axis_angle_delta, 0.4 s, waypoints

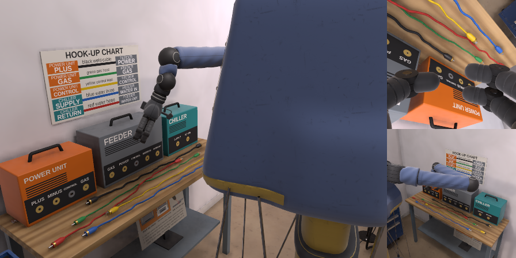R 588 -236 282, 38 26 -89, -44 89 8, 28, tips 0 -26 159, 15 25 160, -15 25 160. Base. Camera -77 784 719, 36 -88 -31, -93 -38 -1

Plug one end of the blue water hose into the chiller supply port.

position: -1.1 -7.7 -4.0; rotation: 0.13 0.28 -0.95 26.3; gripper: 2.8; thumb: 0.0 0.0 0.0; index: 0.0 0.1 0.0; middle: 0.0 0.1 0.0
base: 0.0 0.0 0.0
